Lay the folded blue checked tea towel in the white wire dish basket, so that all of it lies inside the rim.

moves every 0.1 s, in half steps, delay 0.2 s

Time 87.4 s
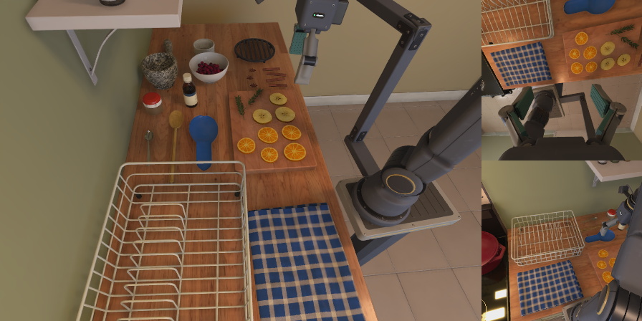C554 R528574363493599493503507600096e592530324

hold
R500504494499496501500
R500510486497488503500
R502516477494478506500
R502522469492470509500
R502524463490468510500
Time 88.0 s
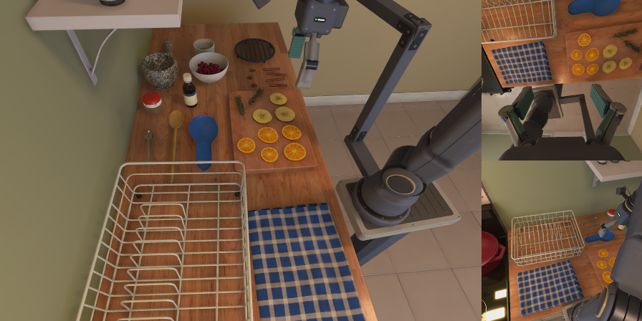C554 R528577360491599490494509599096e594530323

R504524462490466510500
R504526462490466510500
R502528460490466510500
R503528459492466509500
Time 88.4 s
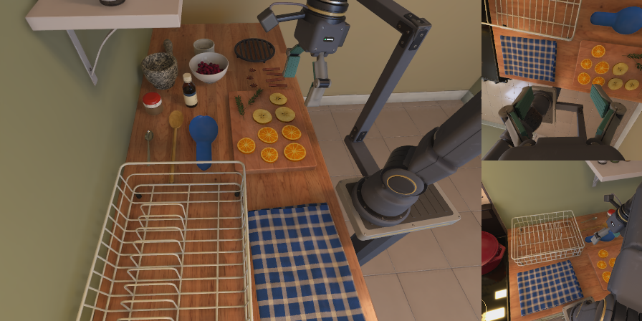C554 R529582352487597480468515593096e598531321

R503530459492466509500
R504530462490466510500
R504530462490466510500
R504530462490466510500
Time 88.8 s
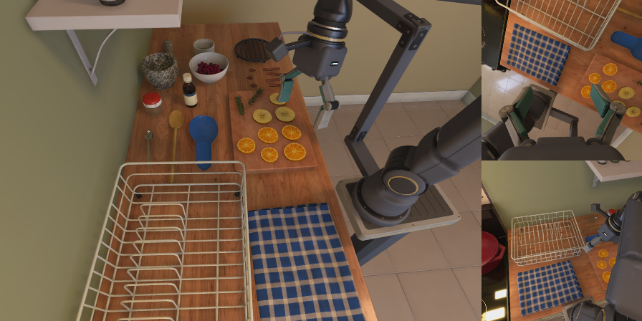C554 R529588344487595471446517582096e600531321

R502532463490466510500
R504532465490466510500
R505532463490466510500
R504534465490466510500
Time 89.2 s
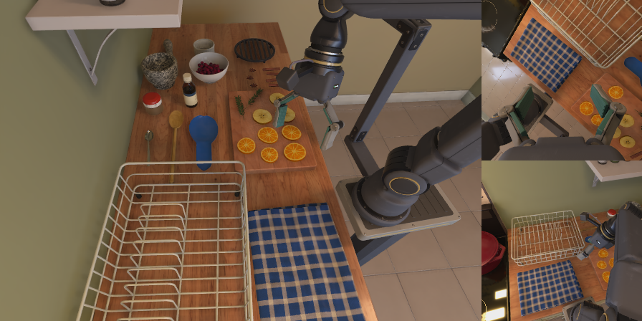C554 R530595336488591461425517564096e601531321

R502534466492466509500
R502534466492466509500
R505534466490468510500
R505540463490468510500
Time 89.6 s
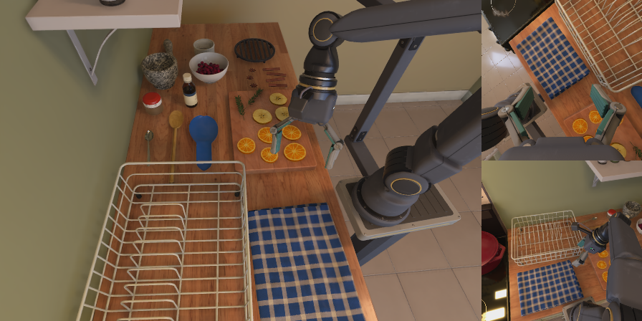C554 R531603328493588452410515540096e599531323

R505550457492470509500
R505564449493474507500
R505576443493478507500
R506584442494478506500
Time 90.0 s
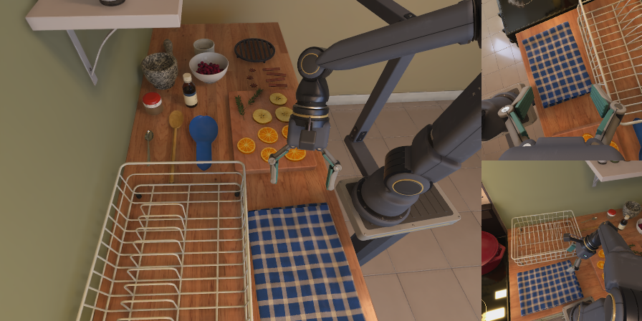C554 R532616317501584445401510514096e592530327

R505588443496480507500
R505592446496480507500
R505594449494480506500
R505592452494482506500
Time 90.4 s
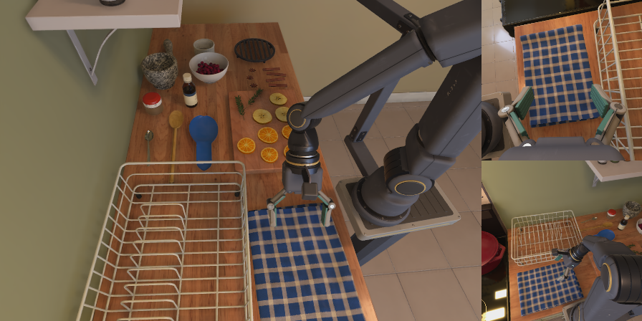C554 R533633305505582442400506499096e581530330

R503588453496484507500
R504576462497486506500
R502558472497490503500
R500534483497494503500
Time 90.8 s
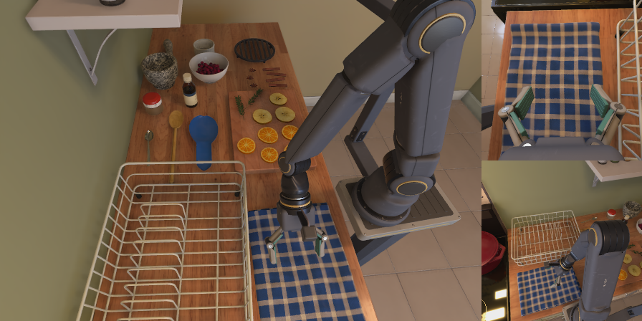C554 R534653294511580440401502484096e556536333

R498512493
hold
hold
R500502500
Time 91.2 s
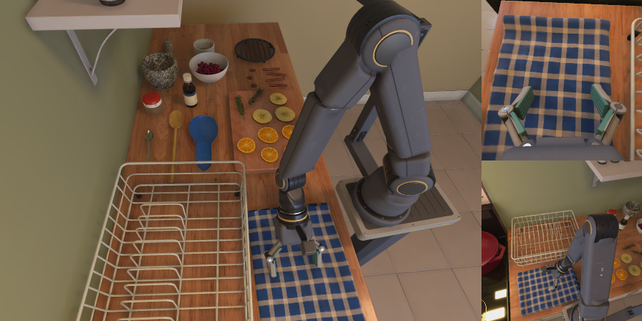C554 R534659291512579440402500480096e545542334

R501512499
R501520499500502500487
R500520500e478516515
R501514501501500499464e485512513
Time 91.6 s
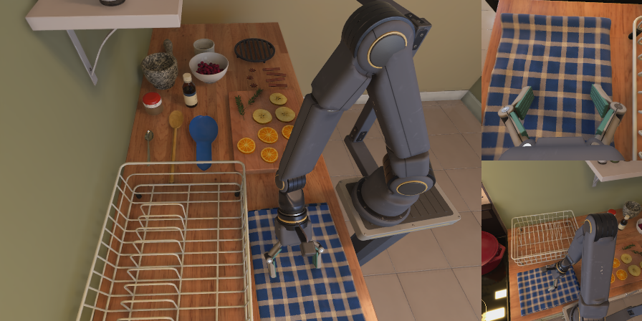C554 R534662291511579440402500481096e542544335

R500506503e493506504
R499504504500500500490
R499504504500500500490
R499504504501500501490
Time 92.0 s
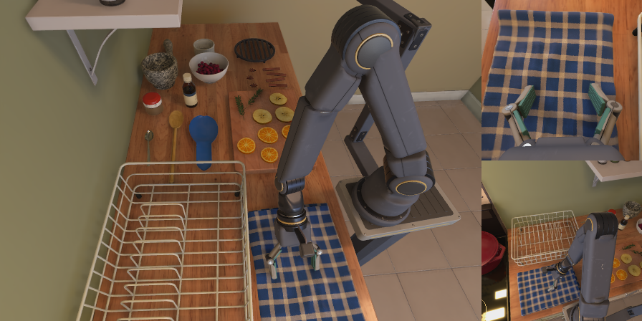C554 R534663291512579440402500481088e541545336

R499504504503500500490
R499504504501500499490
R500502503500502500490
R500502503500502500490
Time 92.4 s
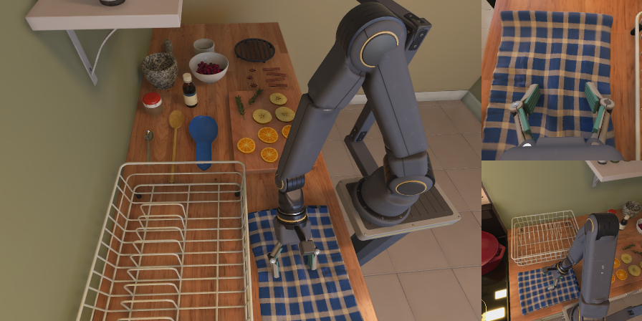C554 R534662292512579440402500481081e542544336

R499504501500500500490
R499506499500500500490
R499506499503500500490
R500504500503500500490
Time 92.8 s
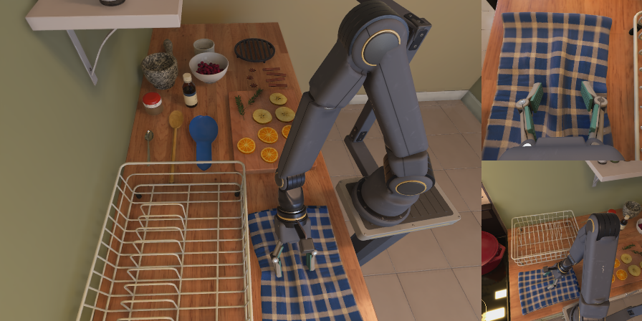C554 R534661293512579439402500481070e543544337

R500506500500500500490
R500506500500500500490
hold
hold
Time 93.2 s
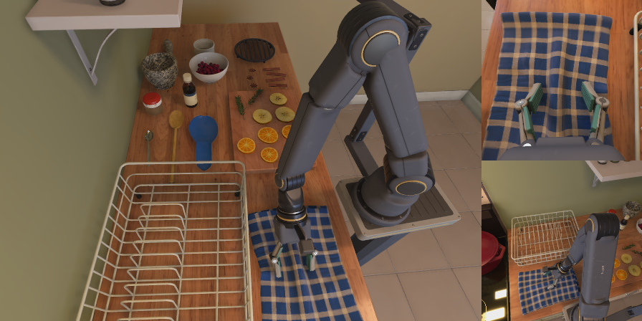C554 R534661293512579440402500481070e543544336

R500506500500500500490
R500508500500500500490
R500510500501500501490
R500510500503500500490
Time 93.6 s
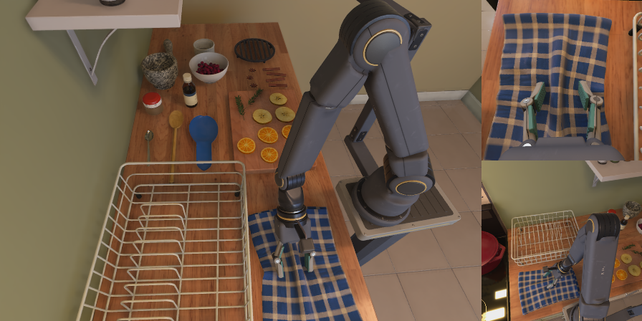C554 R534661293512579439402500481056e543544336

R497512500503500500490
R497512500501500501490
R500512500501500501490
R500512500503500500490
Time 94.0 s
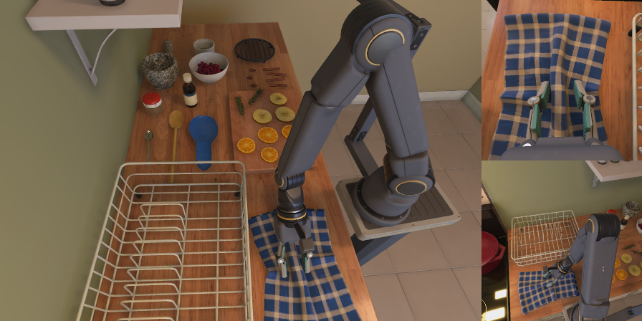C554 R534660293512579440402500481041e544543336

R499514499503502500490
R499514499501502501490
R500514500503500500490
R500514500503500500490
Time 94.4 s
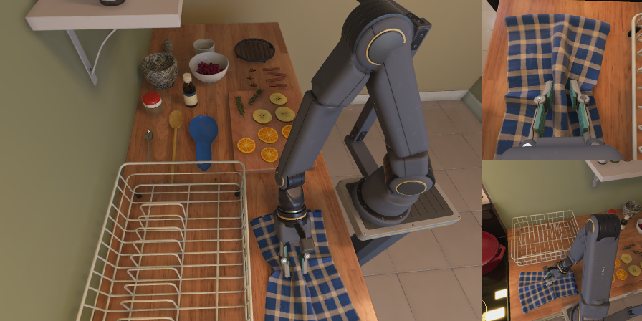C554 R534660293511579439402500481023e544543336

R497514500503500500490
hold
hold
hold
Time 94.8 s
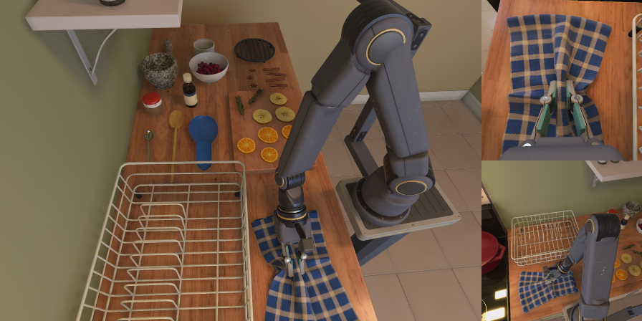C554 R534660293512579439402500481013e544543336

R497508503501502501497
R499504504503502503490
hold
R499504501
R499504501501500499500
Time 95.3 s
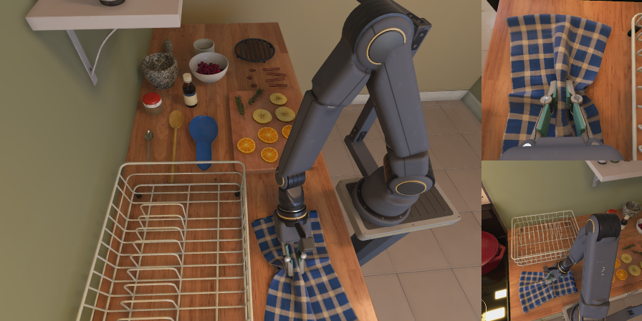C554 R534660293511579440402499481011e545543336

hold
hold
hold
hold
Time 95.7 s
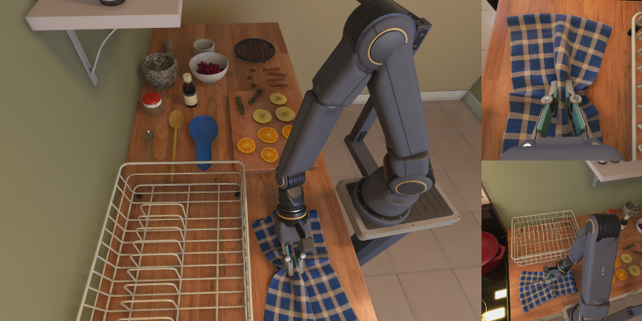C554 R534660293512579440402500481010e544543336

R499480501
R496454501500502500500
R494428500
R493408499497502500500
R492398500
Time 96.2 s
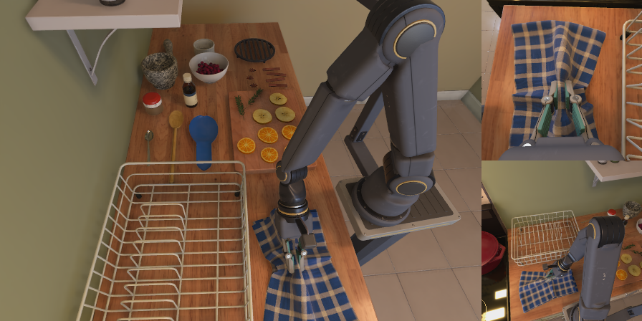C554 R533653293511579440402500482010e550539334

R492394500497502500500
R492392500497504500500
R492392500496504499500
R487392499
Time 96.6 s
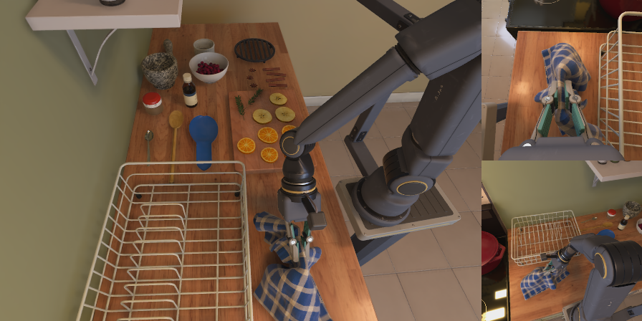C554 R531627294509579439401499485008e580530329

R482394499496504499500
R469400501496506499500
R452406504496506499500
R431422506496504499500
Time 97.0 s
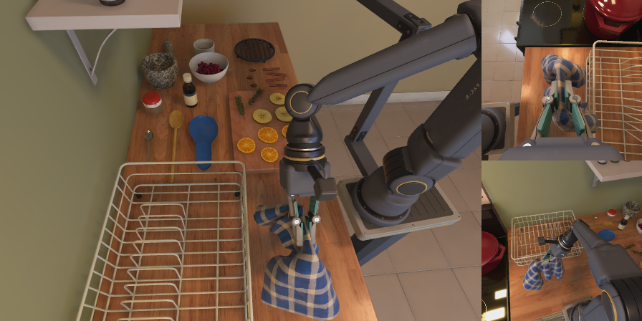C554 R527604294507577437401500488008e591530327

R412442507494506500500
R401468508496506501500
R395488508496506501500
R395504508496506501500
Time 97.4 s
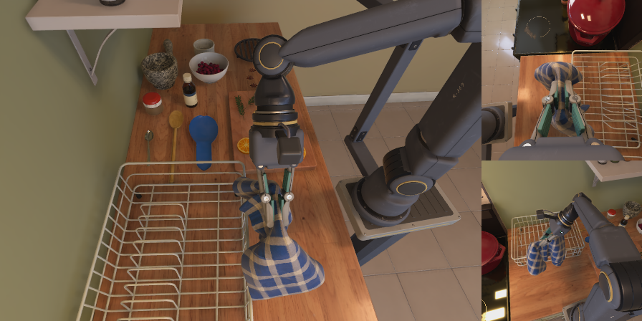C554 R509591295505576435400500492008e578530329

R401514508497506500500
R419516506499506501500
R441512504497504503500
R468506502
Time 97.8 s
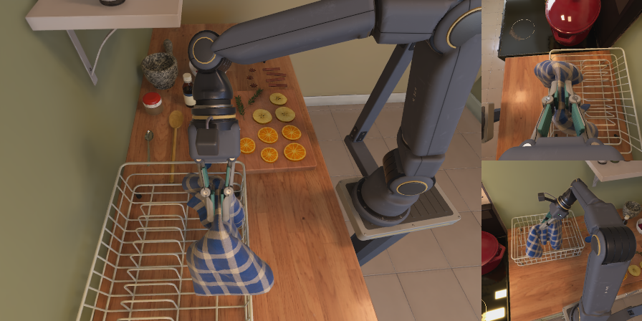C554 R488593297503575434400501495008e559535332

R490502502
hold
hold
R500500500
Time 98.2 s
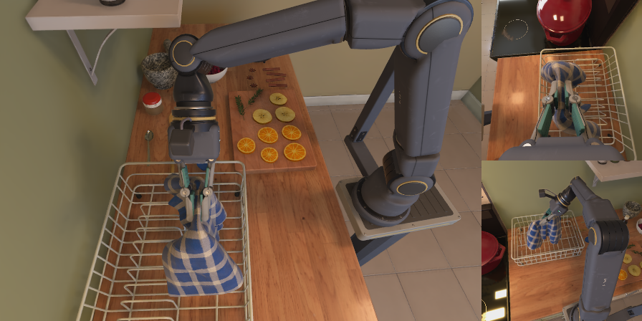C554 R484594297502574433400499496008e556536333

hold
hold
hold
hold
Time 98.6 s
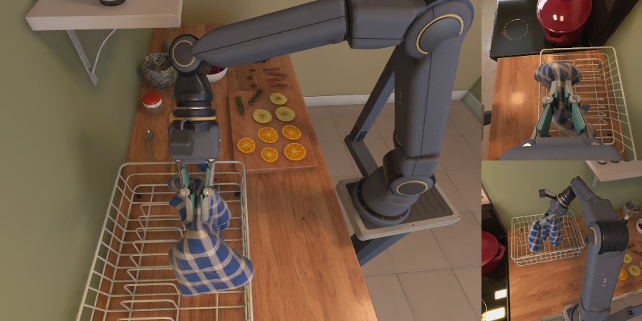C554 R484594297502574433400499496008e556536333

hold
hold
hold
hold
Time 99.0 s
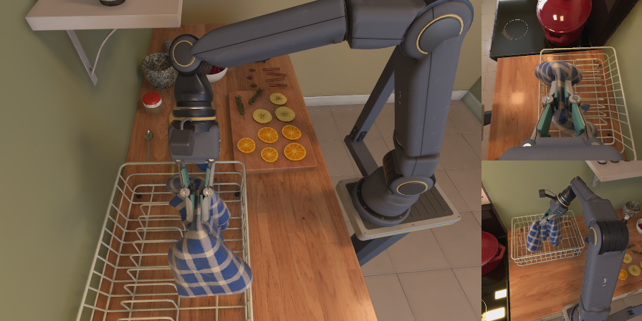C554 R484594297502574433400499496008e556536333

hold
hold
hold
hold
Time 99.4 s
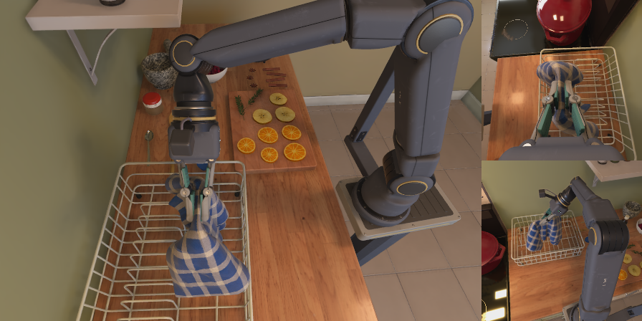C554 R484594297502574433400499496008e556536333

hold
R482514499
R466532501
R469560501
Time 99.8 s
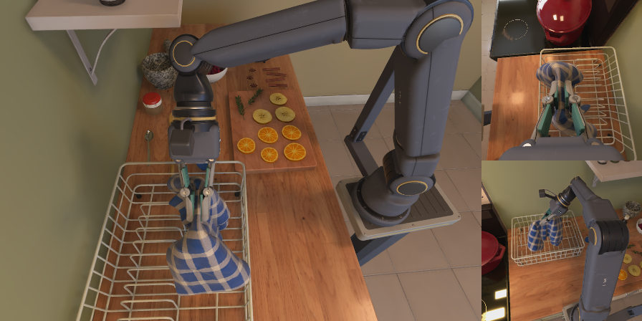C554 R482595297502574433400499496008e554537333

R480584500500502500500
R500598500
R516602501
R523598502
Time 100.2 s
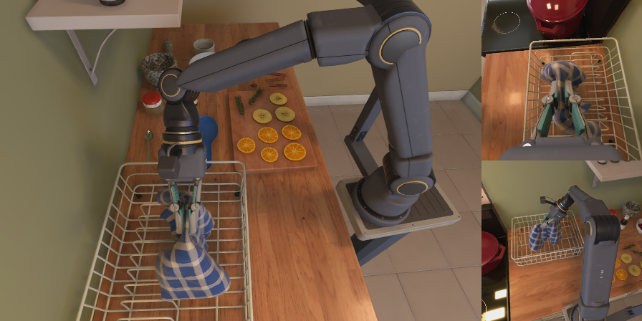C554 R478610297502574433400500497008e547541334

R526594502e478516515
R520584500
R511576503
R504570501
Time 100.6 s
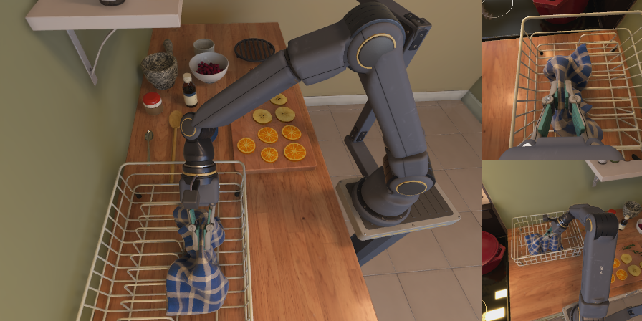C554 R483632297502574432400500497008e542544336

R501566501501500499540
R501558501501500499540
R500544500500500500540
R500524500501500501540
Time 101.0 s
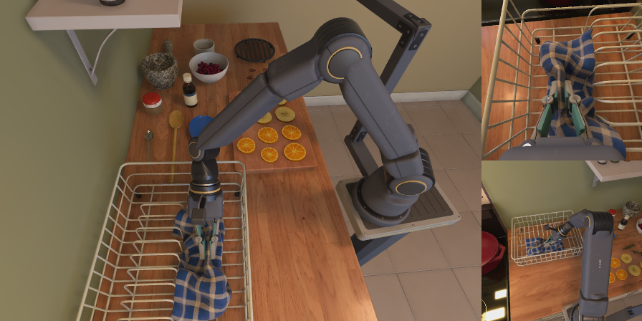C554 R484647297503574433400501497008e535550338

hold
hold
hold
hold
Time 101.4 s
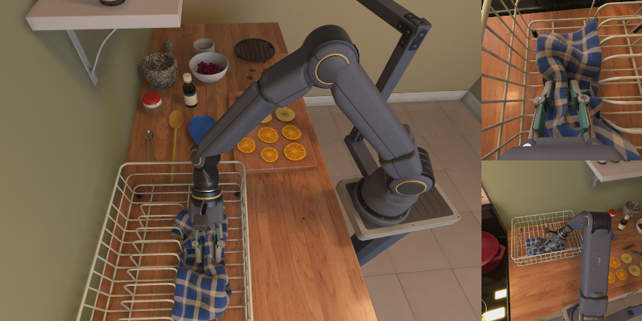C554 R484652297502574433400500497039e532553339

hold
hold
hold
R500480503
R500456506
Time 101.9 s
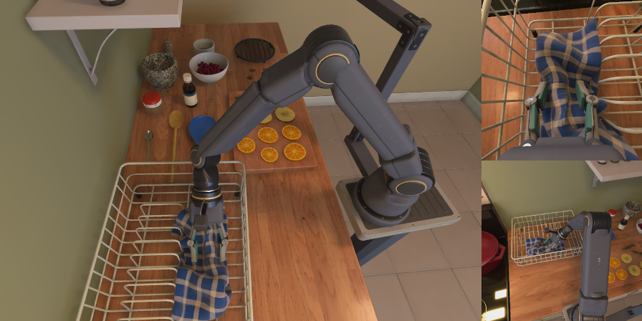C554 R484652297502574433400500497050e532553339

R502434507
R504418507499500499540
R506410506499500499540
R509408505500500500540
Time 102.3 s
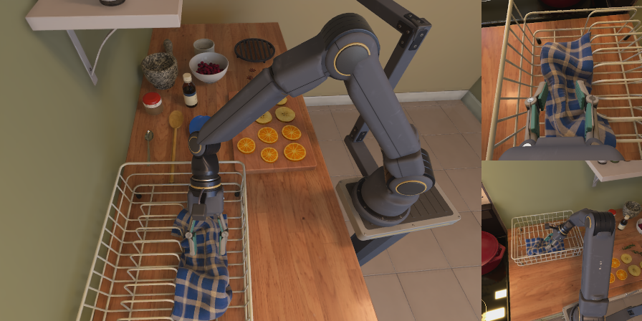C554 R484640299502574433400500497050e537549338

R510410504500500500540
R510418504500500500540
R510434504499500499534
R507452501
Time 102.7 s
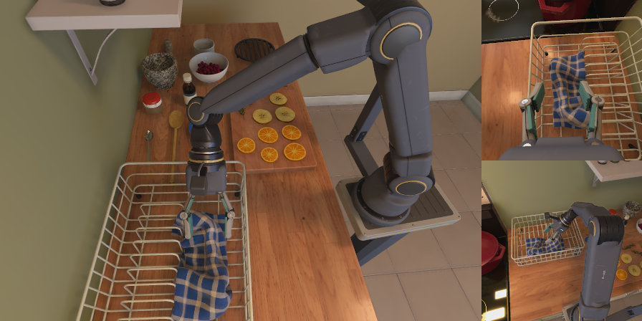C554 R487618300502575433400500497071e551539335

R504476499
R501494499
R500500500
hold
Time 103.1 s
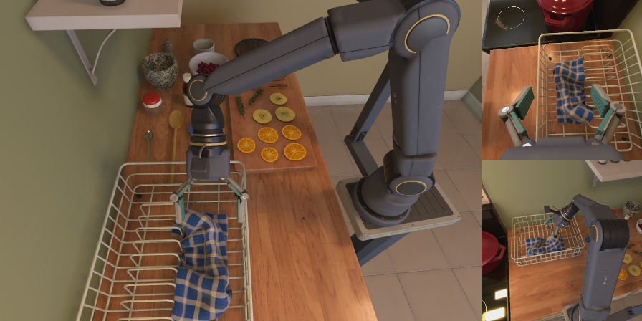C554 R488611300502574433400501497096e554537335

hold
hold
hold
hold
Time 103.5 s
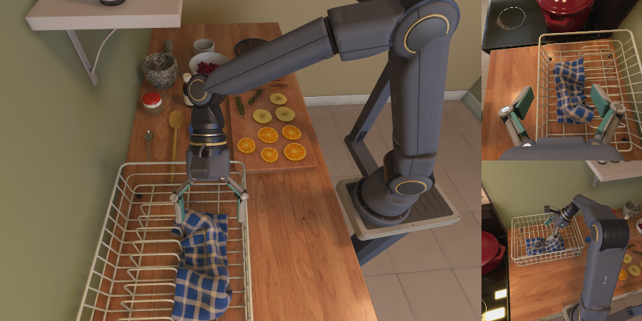C554 R488611300502574433400501497096e554538335

hold
hold
hold
hold
